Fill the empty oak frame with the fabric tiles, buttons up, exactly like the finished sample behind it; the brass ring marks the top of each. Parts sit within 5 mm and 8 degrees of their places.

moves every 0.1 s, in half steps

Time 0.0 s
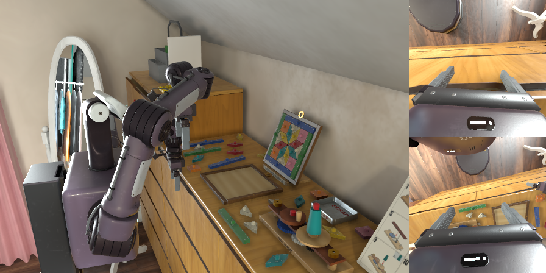C521 R478611519500600500477500597110e463570444 L460703622500600500477500597110e391608612

R498500496 L498498496
R498496496 L498494499
R498488496e502490504 L498488499e503492502
R498478496e501478506 L498478496e503480502
R498468496e501468506 L498466496e503470502
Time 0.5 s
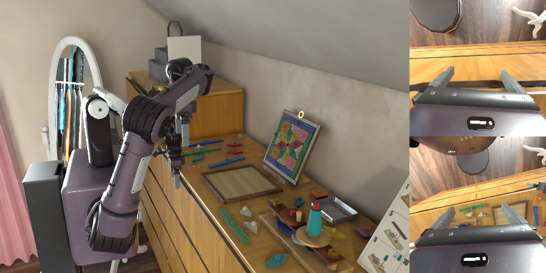C521 R478608519500600500477500597110e463568444 L460700622500600500477500597110e391605612

R497460498e504464505 L497458498e502464501
R497450498e506462502 L498450499e502458501
R498450496e507462500 L499448497e503458499
R501456496e505462503 L499454497e502460501
R499458497e504462505 L498456496e502462501
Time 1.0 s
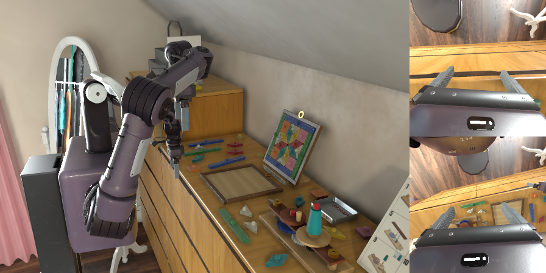C521 R478596519500600500477500597110e464557443 L460688622500600500477500597110e390594611

R497460498e502462504 L497460498e503462502
R497460498e502462504 L498460499e503462502
R498462496e502462504 L498462499e503464502
R498460496e502462504 L498458496e503464502
R498460496e502462504 L498460496e503464502
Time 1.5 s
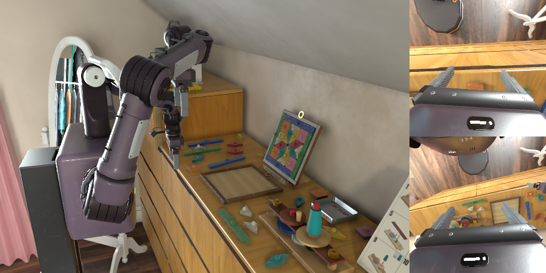C521 R478584519500600500477500597110e464546443 L460676622500600500477500597110e390583611

R498458496e502462504 L499458497e503462502
R498462496e502462504 L497460498e503462502
R498462496e504462505 L497460498e503462502
R498460496e504462505 L498458496e503462502
R498460496e502462504 L499458497e503464502
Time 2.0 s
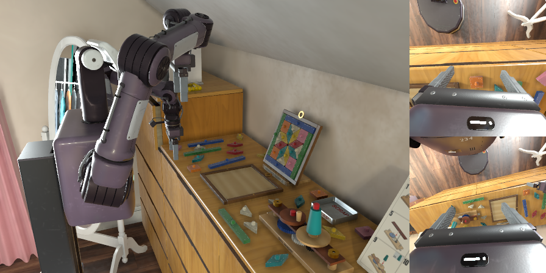C521 R478574519500600500477500597110e464535443 L460666622500600500477500597110e390572611

R498462496e501462506 L499462497e503464502
R498462496e502462504 L498462496e503464502
R498460496e504462505 L497458498e502464501
R498458496e504462505 L497458498e503462502
R498460496e501460506 L498460496e503462502
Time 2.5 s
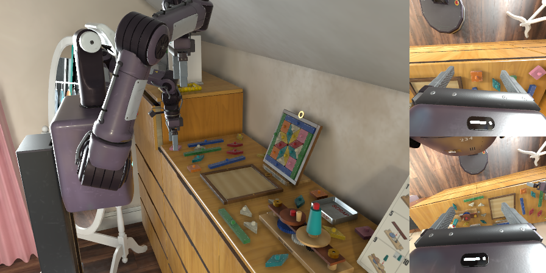C521 R478563519500600500477500597110e464524443 L460655622500600500477500597110e390561611

R496468495e499460509 L498466496e505466503
R496478495e498466511 L498476496e506474506
R498488496 L498488499e507488504
L498496499
hold
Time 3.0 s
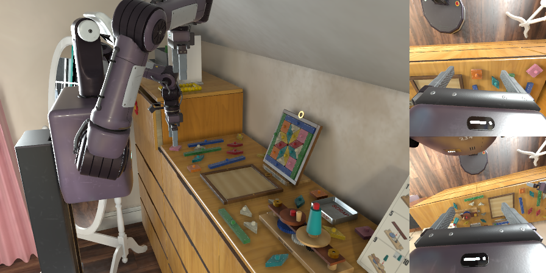C521 R478558519500600500477500597110e463517444 L460650622500600500477500597110e391555612

hold
R498498496
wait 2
L497500498500502500500
L494502498498504499500e498510503
L494506498499506497500e492516504
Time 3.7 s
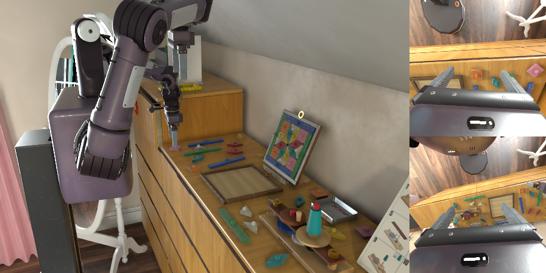C521 R478558519500600500477500597110e463517444 L460651622500600499478501598110e390555612

L492508497498508496500e491520506
L491510496495512497500e490524508
L492514495495516497500e489530510
L494520491495518497500e488536511
L496524488494522494500e491538511
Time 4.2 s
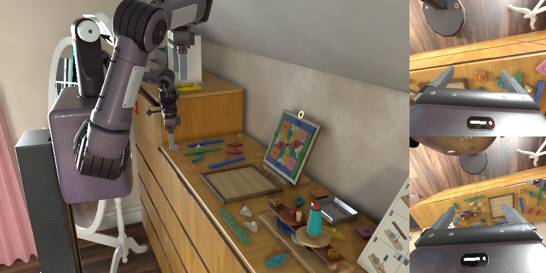C521 R478558519500600500477500597110e463517444 L458655622503600495491505599110e386562613

L498526484494526494500e495542511
L503526481494528494500e497546512
L506528476494532494500e501550513
L510530471494536494500e506550513
L514530468496540492500e511548512
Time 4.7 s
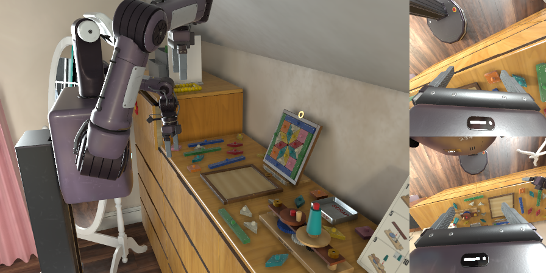C521 R478558519500600500477500597110e463517444 L460663617506599488517511598110e385574616

L519528467496544492500e517548514
L523524465497546493500e525542514
L524522463500548493500e529538514
L526518464502550494500e534534513
L528512468503552492500e540526512
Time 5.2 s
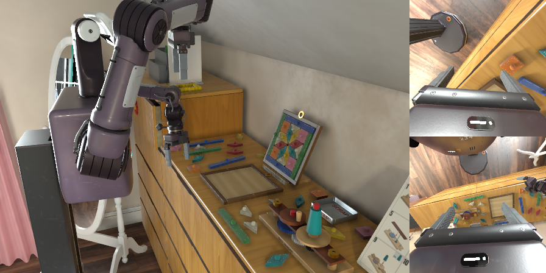C521 R478558519500600500477500597110e463517444 L467670608506598483562510577110e391585620

L524512470504552493500e539522509
L525506476506550494500e541516507
L524502482508548496500e540512505
L520500487509546497500e537510505
Re503502507 L517498492511544498500e538498504
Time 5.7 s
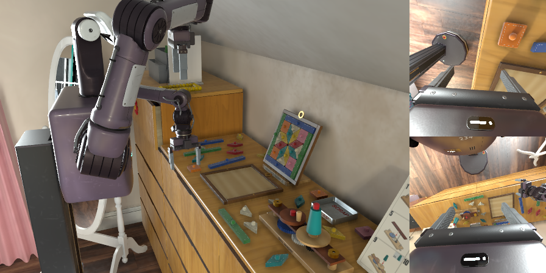C521 R478558519500600500477500597110e463517444 L474673602503599487592503539110e402589622

L518494495511540498500e536492504
Re504504505 L519490500514542497500e537486503
L515490503513534499500e529488500
L509492504509526501500e522492500
L507492504507522500500e520490499
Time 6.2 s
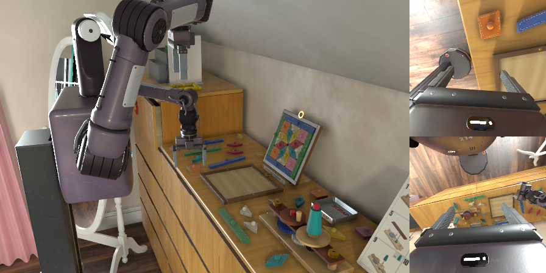C521 R478558519500600500477500597110e463517444 L479671603501600496600500509110e409587622

Re505504503 L505492503507518500500e516490501
L503494502504512501500e514492500
L500496500503506499500
hold
hold
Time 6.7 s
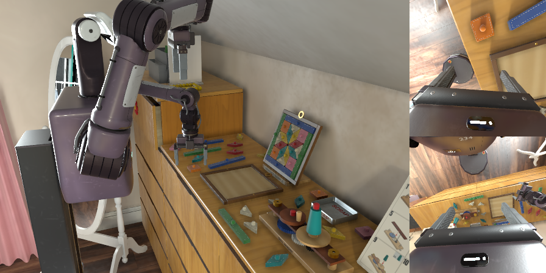C521 R478558519500600500477500597110e463517444 L480671604500600500600500497110e411585622

hold
L499498497
hold
B502504502
B506513505
B511523508
B516531511
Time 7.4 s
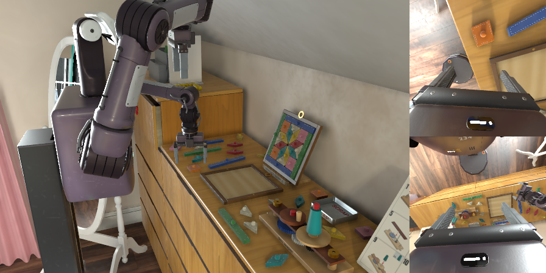C521 R478558522500600500476500597110e465517451 L479670607500600500600500498110e410585628

L499504512 B519538513
B522544515
B523548517
B524549518
B524548517
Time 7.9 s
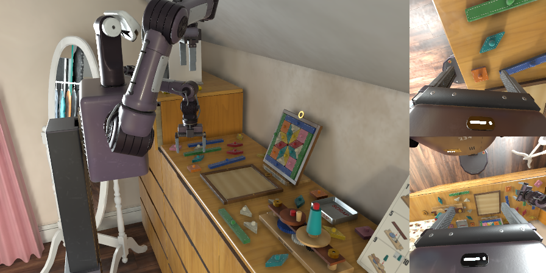C521 R482558558500600499470500595110e472517481 L478671643500600500600500504110e407585655

B522546516
B520542515
B517535513
B514527510
B510519507
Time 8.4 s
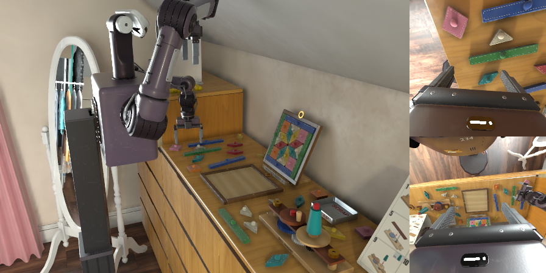C521 R483558586500600499465501593110e478517507 L474671670500600499600500510110e403585678

B505510503
hold
hold
hold
hold
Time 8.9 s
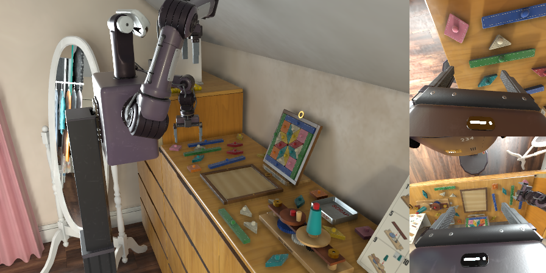C521 R483558586500600500464500593110e478517510 L474670671500600500599500510110e403585681

hold
hold
hold
hold
hold
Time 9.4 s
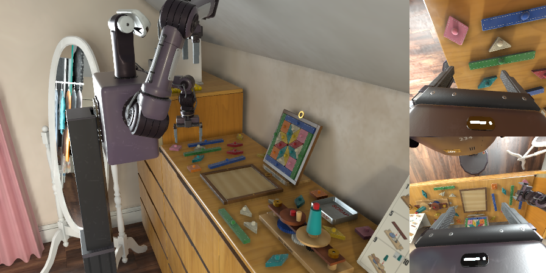C521 R483558588500600500464500593110e478517511 L474671673500600500599500510110e403585681

hold
E490505
E466518
E439533
R498500499 E424541
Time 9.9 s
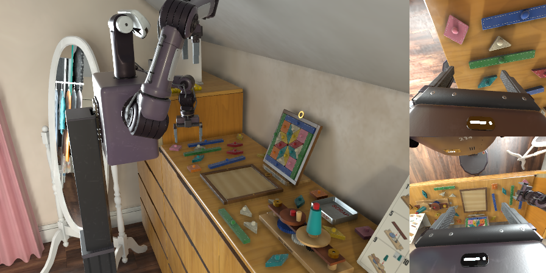C521 R483558587500600500464500593110e478517511 L474670672500600500599500510110e403585681

E431536
hold
hold
hold
hold
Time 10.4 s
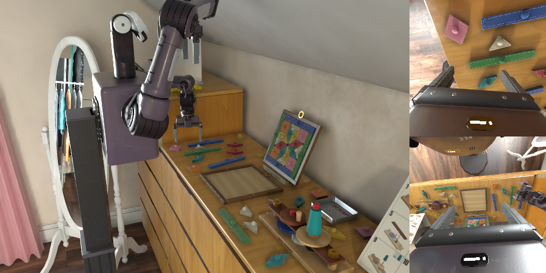C521 R483558587500600500464500593110e478517511 L474670672500600500599500510110e403585681

hold
hold
hold
hold
R496500494499502502500
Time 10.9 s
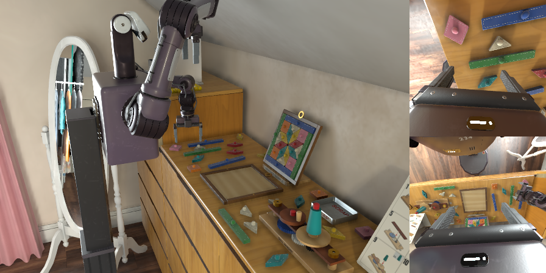C521 R483558588500600500464500593110e478517511 L474670672500600500599500510110e403585681

R494502493500508506500
R492504493500514513500
R490506492499522519500
R489508494500528523500e516504487
R489508496500534528500e517506483
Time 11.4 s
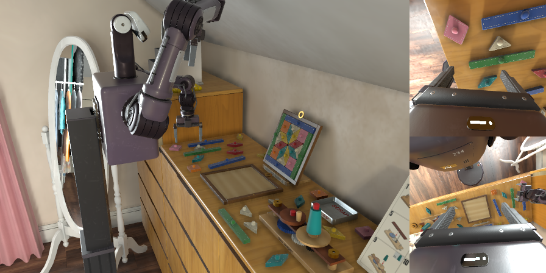C521 R481560587483599500484497599110e481518508 L474670672500600500599500510110e403585681

R488506498499542532500e525510477
R490508503497548537500e531512473
R497508509498554540500e534514470
R505510515497560542500e535518468
R516514521495566543500e537522464
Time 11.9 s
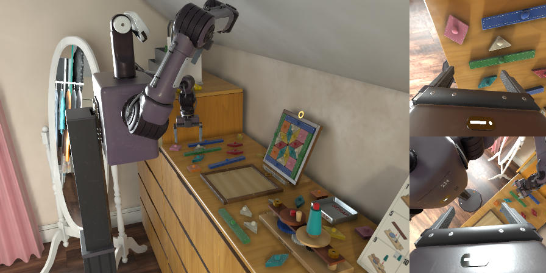C521 R480562590454588512530502595110e489521499 L474670672500600500599500510110e403585681

R528520523494572545500e536524460
R542528524492576544500e535528457
R556538521489578543500e536530456
R568552517485580539500e534534453
R581568506482582536500e530536453
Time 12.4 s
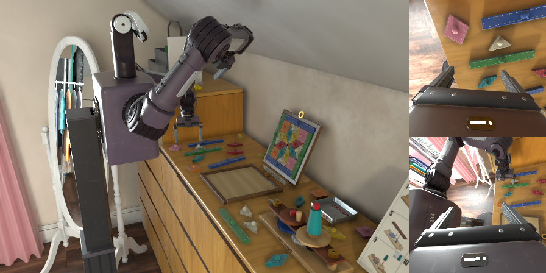C521 R494572597442568544579535551110e499529487 L474670672500600500599500510110e403585681

R588586494479584535500e528540453
R589604477476582532500e526542452
R586618457471580526500e522544453
R577628437466576522500e517544453
R565636417461572518500e514544456
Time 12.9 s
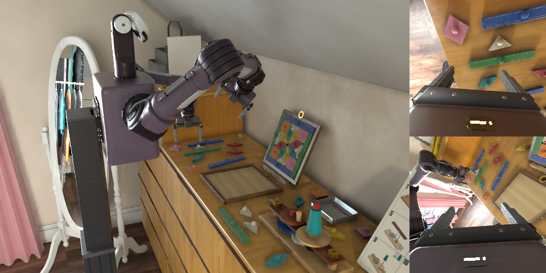C521 R520606587469571563571561466110e505541472 L474670672500600500599500510110e403585681

R549638401458566515500e511544459
R534632389458560510500e508544460
R521624380457552506500e505540463
R506614374458546504500e502538467
R494598372459540502500e498536470
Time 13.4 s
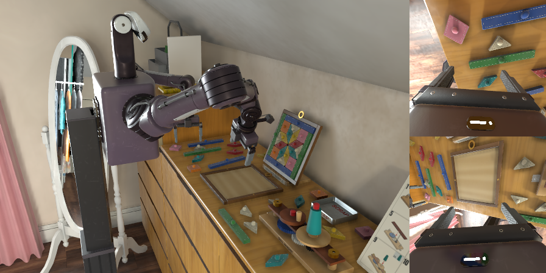C521 R527641556492591541535541416110e507554460 L474670672500600500599500510110e403585681

R485584377459532502500e501534475
R480568386461526501500e501530481
R479554396467520498500e498526482
R478542409469516497500e499518487
R478532420474512497500e498514493
